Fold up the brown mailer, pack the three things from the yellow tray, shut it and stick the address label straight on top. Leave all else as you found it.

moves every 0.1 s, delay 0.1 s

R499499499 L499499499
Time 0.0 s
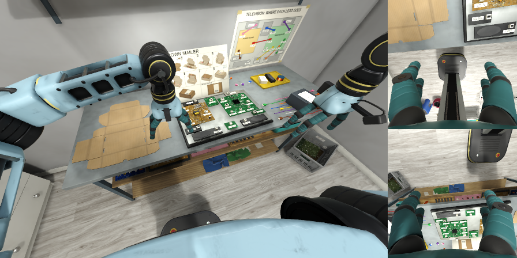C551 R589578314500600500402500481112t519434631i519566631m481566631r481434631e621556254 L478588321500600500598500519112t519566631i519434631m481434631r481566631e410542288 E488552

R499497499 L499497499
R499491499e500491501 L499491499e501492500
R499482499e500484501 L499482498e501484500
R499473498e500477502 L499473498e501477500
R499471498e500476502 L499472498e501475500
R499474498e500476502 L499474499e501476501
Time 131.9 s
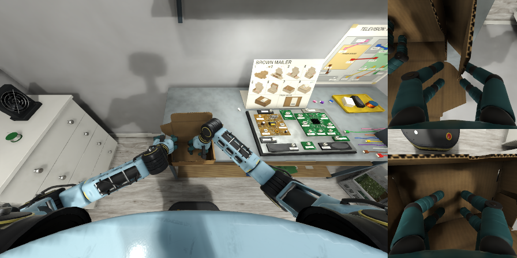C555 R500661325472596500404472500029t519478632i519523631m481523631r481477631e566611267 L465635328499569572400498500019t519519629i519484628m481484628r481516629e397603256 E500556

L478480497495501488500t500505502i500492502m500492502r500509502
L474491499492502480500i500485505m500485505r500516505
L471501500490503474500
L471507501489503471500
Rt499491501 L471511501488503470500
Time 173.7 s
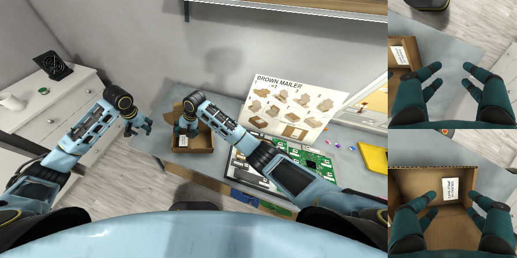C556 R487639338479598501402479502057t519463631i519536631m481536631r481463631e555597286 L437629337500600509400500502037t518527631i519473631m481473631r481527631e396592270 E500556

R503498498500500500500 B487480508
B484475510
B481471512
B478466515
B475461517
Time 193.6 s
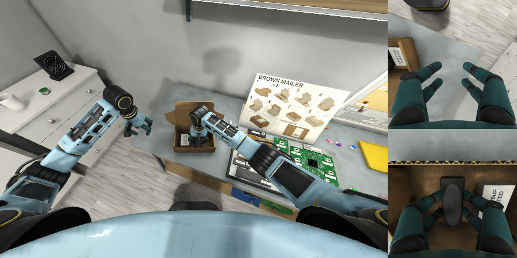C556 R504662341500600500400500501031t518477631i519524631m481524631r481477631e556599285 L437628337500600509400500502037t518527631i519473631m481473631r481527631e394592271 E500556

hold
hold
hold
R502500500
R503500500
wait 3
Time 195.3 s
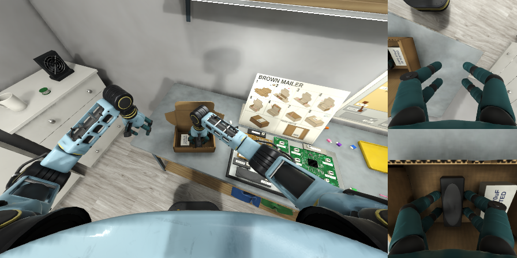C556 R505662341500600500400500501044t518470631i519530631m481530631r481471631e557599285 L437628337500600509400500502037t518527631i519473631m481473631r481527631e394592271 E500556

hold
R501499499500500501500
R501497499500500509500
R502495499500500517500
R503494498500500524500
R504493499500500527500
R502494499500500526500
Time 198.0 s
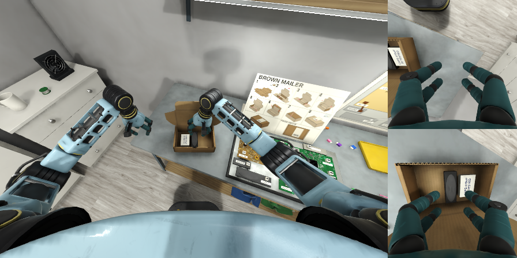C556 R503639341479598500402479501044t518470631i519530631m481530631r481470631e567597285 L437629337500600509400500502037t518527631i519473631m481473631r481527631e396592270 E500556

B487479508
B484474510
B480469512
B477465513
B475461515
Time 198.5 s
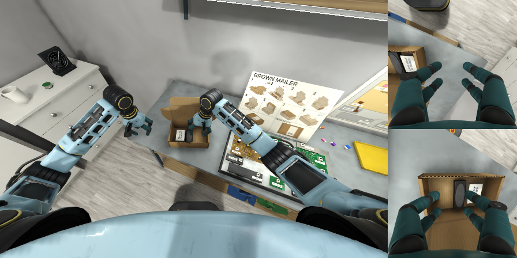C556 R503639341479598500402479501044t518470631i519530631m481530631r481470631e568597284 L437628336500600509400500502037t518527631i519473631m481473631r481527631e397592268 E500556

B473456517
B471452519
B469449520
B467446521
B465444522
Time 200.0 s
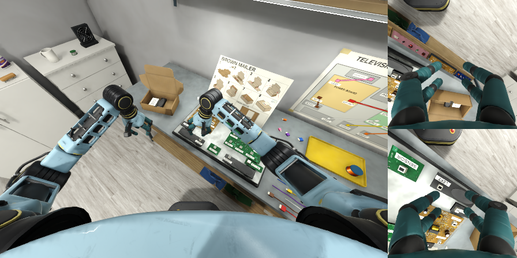C556 R503639341479598500402479501044t518470631i519530631m481530631r481470631e568597284 L436628337500600509400500502037t518527631i519473631m481473631r481527631e397592268 E500556

B467447521
B469450519
B471454518
B474458517
B476462515
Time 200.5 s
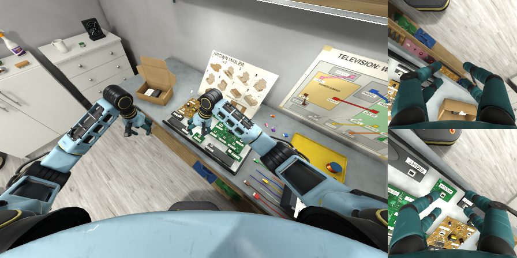C556 R502639341479598500402479501044t518470631i519530631m481530631r481470631e567597285 L436628337500600509400500502037t518527631i519473631m481473631r481527631e396592269 E500556

B479466513
B482470511
B485475509
B487481507
B491486506
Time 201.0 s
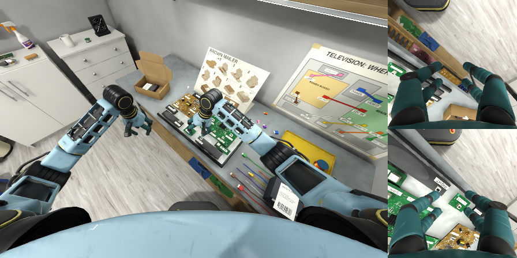C556 R502639341479598500402479501044t518470631i519530631m481530631r481470631e566597285 L436628337500600509400500502037t518527631i519473631m481473631r481527631e394592270 E500556

B495492504
B498497501
hold
hold
hold
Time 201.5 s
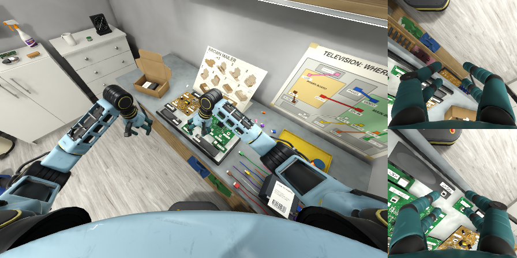C556 R503639341479598500402479501044t518470631i519530631m481530631r481470631e566597285 L437628337500600509400500502037t518527631i519473631m481473631r481527631e394592271 E500556

hold
hold
hold
hold
R526498497500497499500t500488500i500512500m500512500r500488500
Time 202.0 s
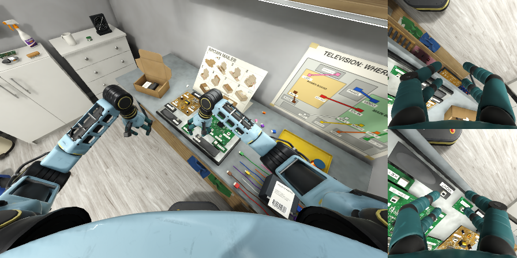C556 R503639341479598500402479501044t518470631i519530631m481530631r481470631e566597285 L437628337500600509400500502037t518527631i519473631m481473631r481527631e394592271 E500556

R552497494501494498500t500482500i500518500m500518500r500482500
R573497492501492498500
R582497491501491497500t500492500
R584497490501490497500r500496500
R583496490500490496500
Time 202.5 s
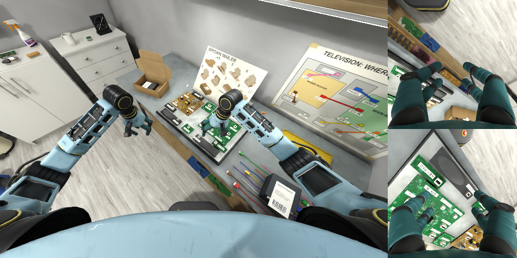C556 R528638338482598500402482491079t518452631i519548631m481547631r481453631e584597278 L436628337500600509400500502037t518527631i519473631m481473631r481527631e394592271 E500556

R583496491500490496500
R583496490500490496500
R583496488501490497500
R582496487501490497500
R581497485501490497500
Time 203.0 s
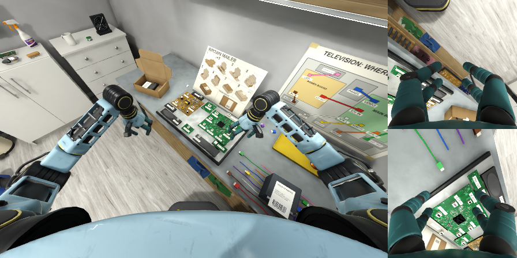C556 R561637334486599499404486477080t518452631i519548631m481548631r481452631e604589266 L436628337500600509400500502037t518527631i519473631m481473631r481527631e394592271 E500556

R580498483501490496500
R580498482501490496500
R579498480501490496500
R579498478501490496500
R578498476501490496500
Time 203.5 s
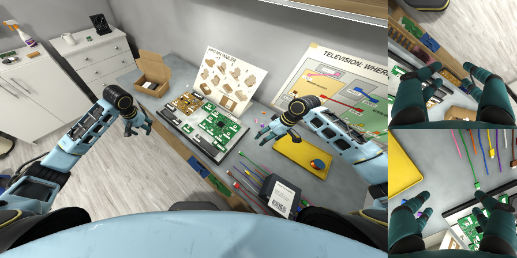C556 R593636326490600499407491464080t518452631i519548631m481548631r481452631e617576252 L436628337500600509400500502037t518527631i519473631m481473631r481527631e394592271 E500556

R578499475501490496500
R577499474501490496500
R576499472501491496500
R576499471501491496500
R576499471501490496500
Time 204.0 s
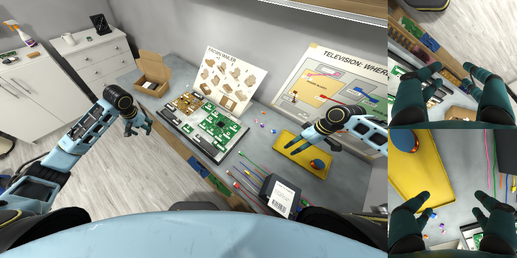C556 R625637316495600499413495451080t518452631i519548631m481548631r481452631e623557243 L436628337500600509400500502037t518527631i519473631m481473631r481527631e394592271 E500556

R576498471501490496500
R576499470501490496500
R573499471501491496500
R552499479
R529498487500496498500
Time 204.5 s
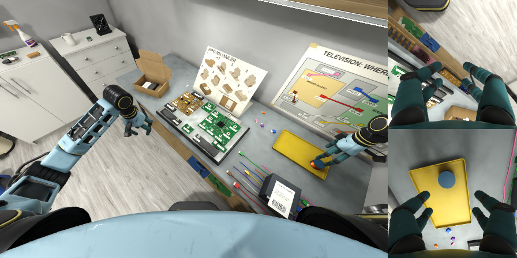C556 R654637305498600500420499441080t518452631i519548631m481548631r481452631e624548243 L436628337500600509400500502037t518527631i519473631m481473631r481527631e394592271 E500556

hold
R502499497
R499499498500500499500
hold
hold
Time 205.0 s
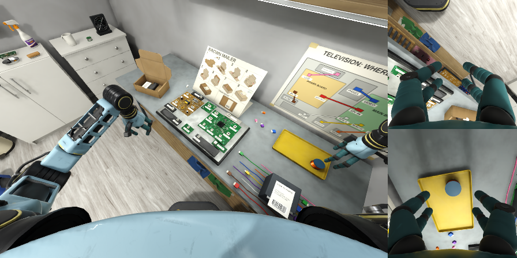C556 R657637303500600500421500439080t518452631i519548631m481548631r481452631e624548243 L436628337500600509400500502037t518527631i519473631m481473631r481527631e394592271 E500556

R499499499
R499506499t500505500i500495500m500494500r500505500
R498520500
R497532500t500505500i500495500m500494500r500505500
R497540499t500505500i500495500m500494500r500505500
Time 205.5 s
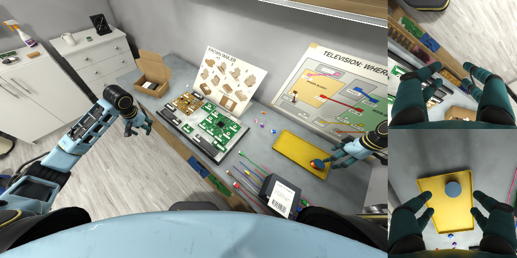C556 R657642303499600500420499439071t518457631i519544631m481543631r481456631e624554243 L436628337500600509400500502037t518527631i519473631m481473631r481527631e394592271 E500556

R497542500t500505500i500495500m500494500r500505500
R498543499t500505500i500495500m500495500r500505500
R497538500t500505500i500495500m500495500r500505500
R497529499t500505500i500495500m500495500r500505500
R498519499t500505500i500495500m500495500r500505500
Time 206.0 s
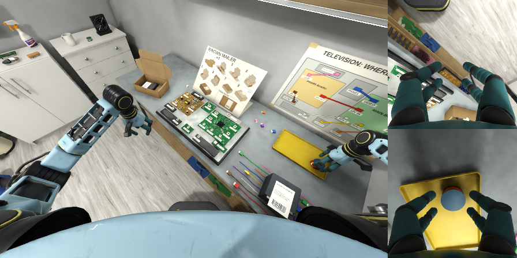C556 R656658303499600500420499439057t518464631i519537631m481535631r481463631e621569245 L436628337500600509400500502037t518527631i519473631m481473631r481527631e394592271 E500556

Rt500505500i500495500m500495500r500505500
Rt500505500i500495500m500495500r500505500
Rt500505500i500495500m500495500r500505500
Rt500505500i500495500m500495500r500505500
Rt500505500i500495500m500495500r500505500
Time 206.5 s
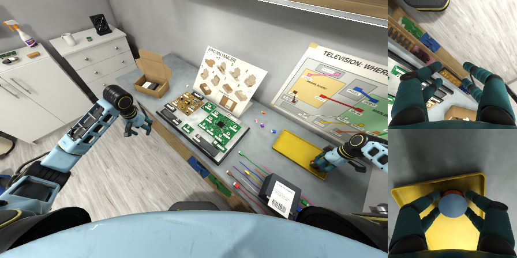C556 R656661303500600500420500439042t518472631i519530631m481529631r481470631e620571245 L436628337500600509400500502037t518527631i519473631m481473631r481527631e394592271 E500556

Rt500505500i500495500m500495500r500505500
Rt500505500i500495500m500495500r500505500
Rt500505500i500495500m500501500r500505500
Rt500499500i500495500m500501500r500505500
Rt500504498i500494498m500492498r500506498
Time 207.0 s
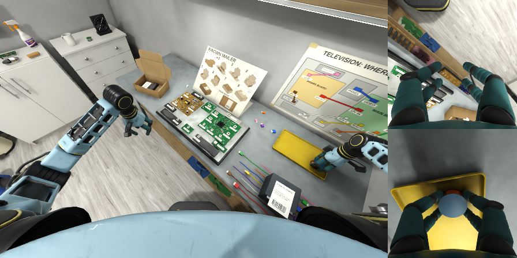C556 R656661303500600500420500439033t518476631i519525632m481527631r481476631e620571245 L436628337500600509400500502037t518527631i519473631m481473631r481527631e394592271 E500556

Rt500514495i500480493m500477493r500519493
Rt500522491i500468486m500467486r500530486
Rt500523491i500466484m500465484r500534484
Rm500465483r500533484
hold
hold
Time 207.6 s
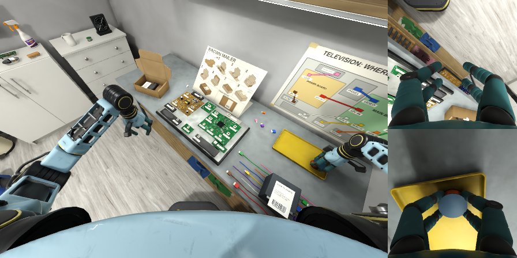C556 R656661303500600500420500439028t519479630i519523631m481523631r481478630e620571245 L436628337500600509400500502037t518527631i519473631m481473631r481527631e394592271 E500556

hold
hold
R498498499
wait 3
R496482500
R492467502
R484458505
R474458508500499500500
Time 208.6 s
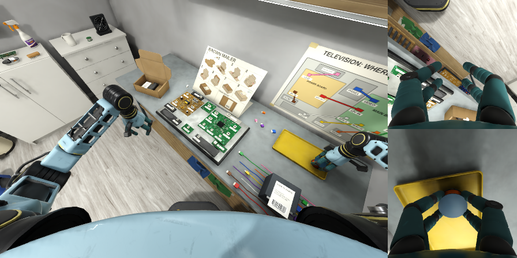C556 R654655304500600500420500439028t519479630i519523631m481523631r481478630e622564243 L436628337500600509400500502037t518527631i519473631m481473631r481527631e393592271 E500556

R463463512500495500500
R453468515499490501500
R442475519499486501500
R433480523500484501500
R425485526500484501500
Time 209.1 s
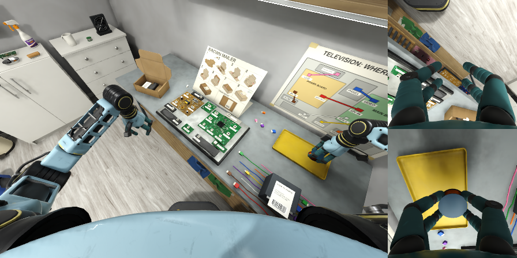C556 R638643311500600500427500431028t519479630i519523631m481523631r481478630e623555243 L436628337500600509400500502037t518527631i519473631m481473631r481527631e394592271 E500556

R420488527500484500500
R417491527500484500500
R417492526501484500500
R416493524501484501500
R417494522501484501500
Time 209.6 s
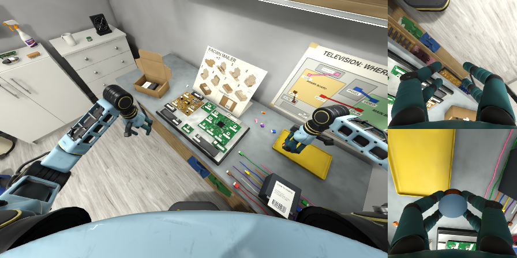C556 R606639322500600499445500417028t519479630i519523631m481523631r481478630e619572249 L436628337500600509400500502037t518527631i519473631m481473631r481527631e394592271 E500556

R417495519501485500500
R418496516501485500500
R418497513501486500500t499521492i501466483m501466483r501532485
R419497511500486501500
R420498509500487501500
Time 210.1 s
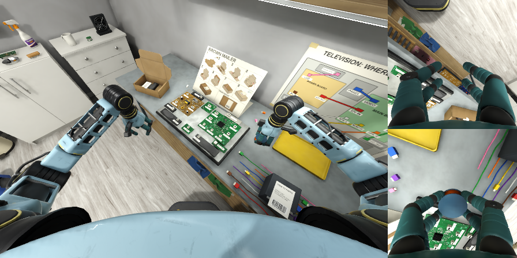C556 R574638330500600500463500407028t519479630i519523631m481523631r481478630e607586263 L436628337500600509400500502037t518527631i519473631m481473631r481527631e394592271 E500556

R421499507500487501500
R421500505501487500500
R422500503501486500500
R422500502501486500500
R422500502500486501500
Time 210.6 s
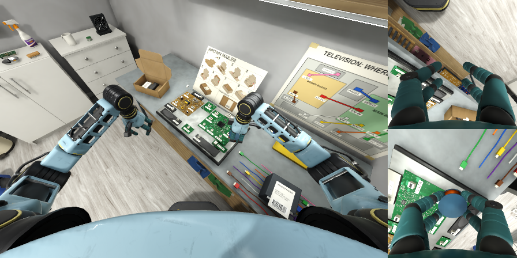C556 R542638333501600500481500402028t519479630i519523631m481523631r481478630e590594277 L436628337500600509400500502037t518527631i519473631m481473631r481527631e394592271 E500556

R422500501500487501500
R426500501501487501500
R447499500501491501500
R471499500
hold
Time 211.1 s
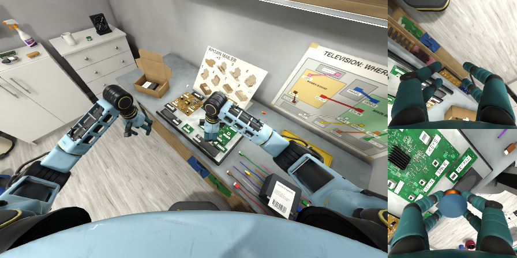C556 R514639334501600500498500400028t519479630i519523631m481523631r481478630e572594286 L437628337500600509400500502037t518527631i519473631m481473631r481527631e395592271 E500556

R498499499
Ri501466483m501465483r501532485
hold
Ri501466483m501465483r501532485 B501501500
Ri501466483m501465482r501532484 B503505498
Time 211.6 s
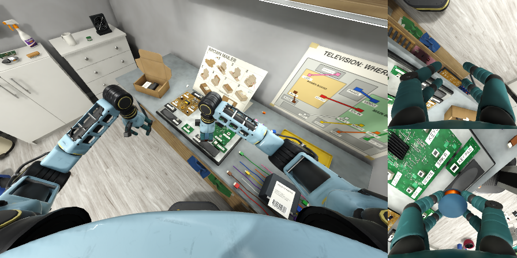C556 R512639334500600500498500400028t519479630i519523631m481523631r481478630e571595287 L436628337500600509400500502037t518527631i519473631m481473631r481527631e394592271 E500556

Ri501466483m501465482r501532484 B506510496
Ri501466483m501465483r501532485 B510515494
Ri501466483m501466483r501532485 B514520492
Ri501466483m501466483r501532485 B518525490
Ri501466483m501465482r501532484 B521530488
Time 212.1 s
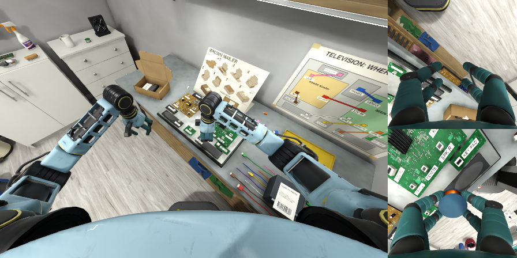C556 R512639335500600500498500400028t519479630i519523631m481523631r481478630e570595288 L436628337500600509400500502037t518527631i519473631m481473631r481527631e393592273 E500556

Ri501466483m501465482r501532484 B523535486
Ri501466483m501466483r501532485 B526539485
Ri501466483m501466483r501532485 B529542483
Ri501466483m501466483r501532485 B532546482
Ri501466483m501465483r501532485 B534549480
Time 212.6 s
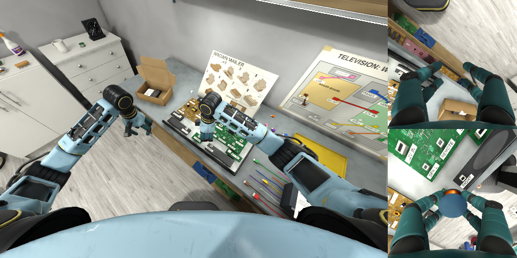C556 R513639335500600500498500400028t519479630i519523631m481523631r481478630e569595288 L436628337500600509400500502037t518527631i519473631m481473631r481527631e392592274 E500556

Ri501466483m501465483r502532485 B536552479
Ri502466483m502466483r502532485 B538554478
Ri502466483m502466483r502532485 B539556478
Ri502466483m502465483r502532485 B540558477
Rt499520493i502466483m502465483r502532485 B541559477
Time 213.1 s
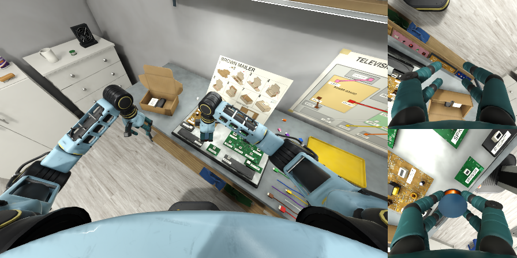C556 R513639335500600500498500400028t519479630i519523631m481523631r481478630e569595288 L436628337500600509400500502037t518527631i519473631m481473631r481527631e391592274 E500556

Ri502466483m502466483r502532485 B541559476
Ri502466483m502465483r502532485 B541559476
Rt499521492i502467483m502466482r502532484 B542559476
Ri502467483m502466482r502532484 B541559477
Ri502467483m502466482r502532484 B540558477
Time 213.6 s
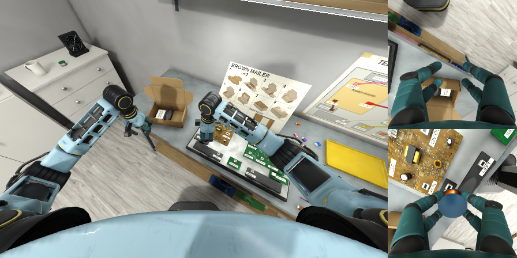C556 R513639335500600500498500400028t519479630i519522631m481523631r481478630e569595288 L437628337500600509400500502037t518527631i519473631m481473631r481527631e392592274 E500556

Ri502467483m502466483r502532485 B539556478
Ri502467483m502466483r502532484 B537553479
Ri502467483m502466483r502532484 B535551480
Ri502467483m502466483r502532484 B534548480
Ri502467483m502466483r502532484 B532545482
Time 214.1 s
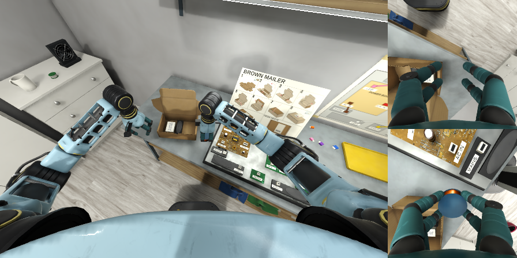C556 R513639334500600500498500400028t519479630i519522630m481523630r481478630e570595287 L437628337500600509400500502037t518527631i519473631m481473631r481527631e392592273 E500556

Ri502467483m502466483r502532484 B528542484
Ri502467483m502466483r502532484 B525538485
Ri502467483m502466483r502532484 B523533486
Ri502467483m502466483r502532484 B520529488
Ri502467483m502466483r502532484 B516524491
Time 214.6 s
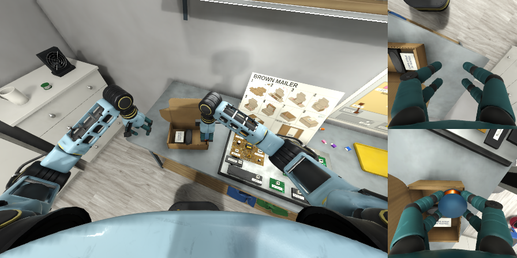C556 R513639334500600500498500400028t519479630i519522630m481523630r481478630e571595287 L437628337500600509400500502037t518527631i519473631m481473631r481527631e394592272 E500556

Ri502467483m502466483r502532484 B513519493
Ri502467483m502466483r502532484 B510514494
Ri502467483m502466483r502532485 B506509496
Ri502467483m502466483r502532485
Ri502467483m502466483r502532485
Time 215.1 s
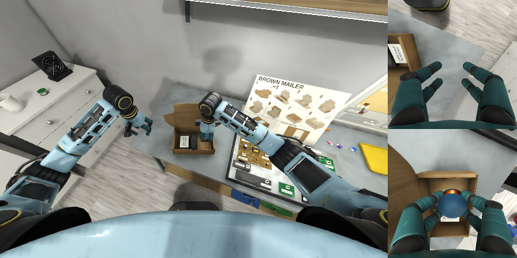C556 R513639334500600500498500400028t519479630i519522630m481523630r481478630e573595286 L437628336500600509400500502037t518527631i519473631m481473631r481527631e395592270 E500556

Ri502467483m502466483r502532484
Ri502467483m502466483r502532484
Ri502467483m502466483r502532485
Ri502467483m502466483r502532485
Ri502467483m502466483r502532485
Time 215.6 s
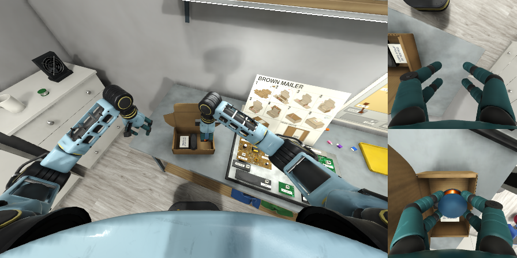C556 R513639334500600500498500400028t519479630i519522630m481523630r481478630e572595286 L436628337500600509400500502037t518527631i519473631m481473631r481527631e394592271 E500556

Ri502467483m502466483r502532485
Ri502467483m502466483r502532485
Ri502467483m502466483r502532485
Ri502467483m502466483r502532485
Ri502467483m502466483r502532485
Ri502467483m502466483r502532485
Ri502467483m502466483r502532485
R501503501i502467483m502466483r502532485
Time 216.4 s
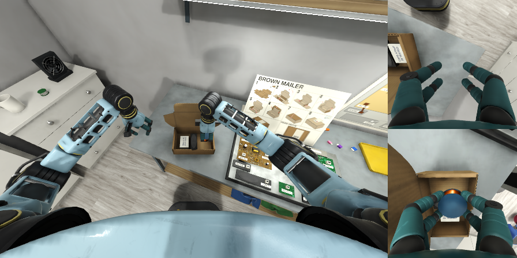C556 R513639334500600500498500400028t519479630i519522630m481523630r481478630e572595286 L437628337500600509400500502037t518527631i519473631m481473631r481527631e394592271 E500556

R501512505t499521493i502467483m502466483r502532485
R500522508i502467483m502466483r502532485
R500531507i502467483m502466483r502532485
R500536505t499521492i502467483m502466483r502532484
R501539502i502467483m502466483r502532484
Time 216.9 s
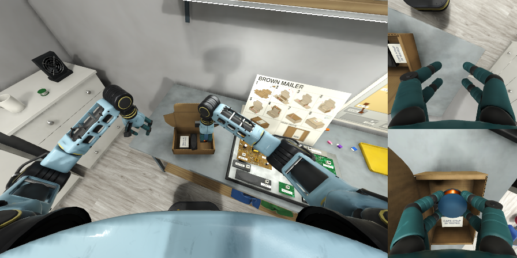C556 R512648337500600500498500400028t519478631i519522630m481523630r481478630e570596286 L437628337500600509400500502037t518527631i519473631m481473631r481527631e394592271 E500556

R501536500i502467483m502466483r502532484
R501528499i502467483m502466483r502532484
R501519499i502467483m502466483r502532484
R501513499i502467483m502466483r502532484
R501510499i502467483m502466483r502532484
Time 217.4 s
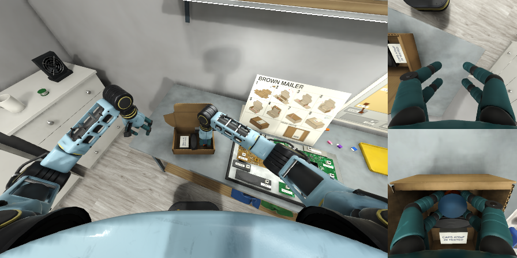C556 R512659338500600500498500400028t519478631i519522630m481523630r481478630e568598284 L437628337500600509400500502037t518527631i519473631m481473631r481527631e394592271 E500556

Ri502467483m502466483r502532484
Ri502467483m502466483r502532484
Ri502467483m502466483r502532484
Ri502467483m502466483r502532484
Ri502467483m502466483r502532484
Ri502467483m502466483r502532484
Ri502467483m502466483r502532484
R501499499i502467483m502466483r502532484
R502500499i502467483m502466483r502532484
Ri502467483m502466483r502532484
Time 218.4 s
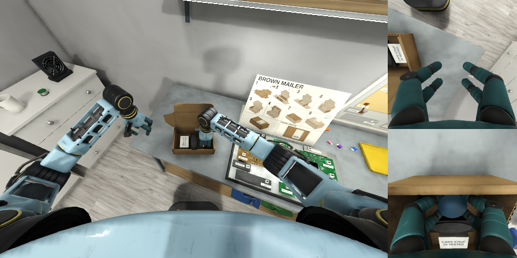C556 R513661337500600500498500400028t519478631i519522630m481523630r481478630e568598284 L437628337500600509400500502037t518527631i519473631m481473631r481527631e394592271 E500556

Ri502467483m502466483r502532484
Ri502467483m502466483r502532484
Ri502467483m502466483r502532484
Ri502467483m502466483r502532484
Rt499517494i502472487m502472487r502527488
Rt500507498i501489497m501489497r501511497
Rt500499500i500501500m500501500r500499500
Rt500497500i500503500m500503500r500497500
Rt500495500i500504500m500504500r500496500
Rt500491500i500508500m500508500r500492500
Ri500508500r500492500
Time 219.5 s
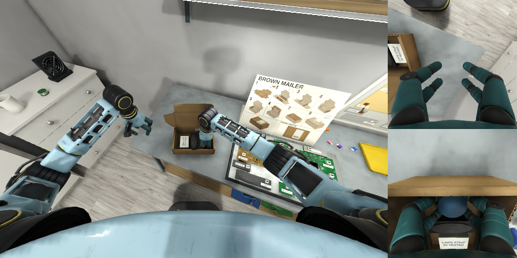C556 R513661338500600500498500400037t519474631i519527631m481527631r481473631e568598284 L437628337500600509400500502037t518527631i519473631m481473631r481527631e394592271 E500556

Rt500496500i500504500m500504500r500496500
Rm500501500
hold
R500497499
R500480499
R500459499
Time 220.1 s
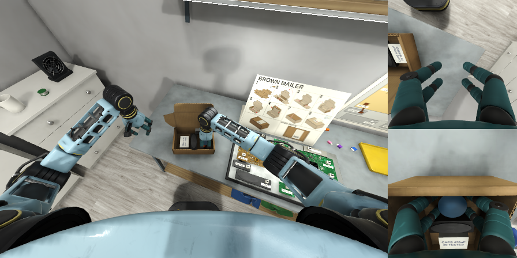C556 R513660338500600500498500400048t519468631i519532631m481532631r481468631e568598284 L437628337500600509400500502037t518527631i519473631m481473631r481527631e394592271 E500556

R501442499
R501437499
R501451499
R501471499
hold
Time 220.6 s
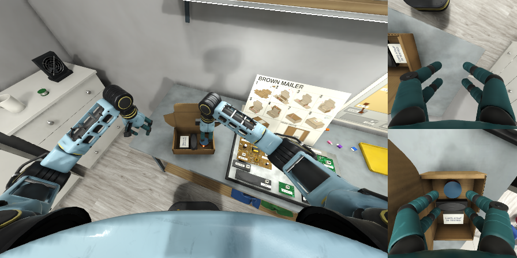C556 R513640338499600501498501400048t519468631i519532631m481532631r481468631e571594288 L437628337500600509400500502037t518527631i519473631m481473631r481527631e394592271 E500556

hold
hold
hold
R501484491502499500500t500502500i500496500m500496500r500504500
R501470484504500500500t500510498i500485497m500485497r500515497
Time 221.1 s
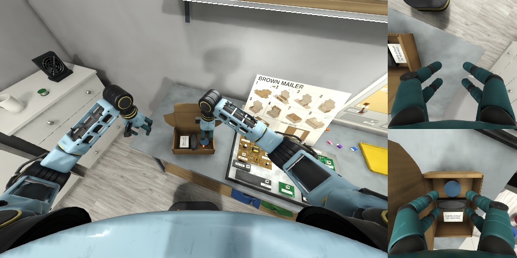C556 R513638337500600500499500400047t519468631i519531631m481532631r481469631e571593288 L437628337500600509400500502037t518527631i519473631m481473631r481527631e394592271 E500556

R500458480505500500500t500504499i500493499m500493499r500507499e514491503
R500454479506500500500t500513497i500482495m500482495r500518495e515482509 L501499498
R498452483506500500500t500497502i500506502m500506502r500494502e514473515 L501499498
R496451486505500499500e512466519 L501499497
R493450491506500500500e507461522 L501499496
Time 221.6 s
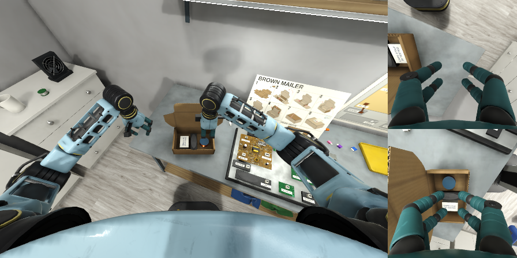C556 R512620331500600509499509400033t519474631i519524630m481524630r481477630e577586291 L437628337500600509400500502037t518527631i519473631m481473631r481527631e394592271 E500556

R491450496507500500500e503458522 L501499496
R489452504508500500500m500502500e499454522 L501499495
R488455513508500500500i500501500e494451521 L502499495
R487463527e490451519
R487471540e483460516 L501500497
